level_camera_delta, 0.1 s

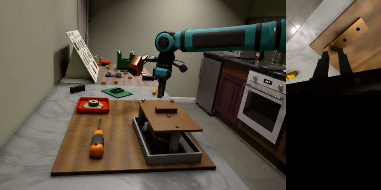R 105 273 839, -1 100 0, -34 0 -94, 21. Camera 334, 3 32 95, 100 -9 0

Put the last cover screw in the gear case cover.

R500517500500500500500
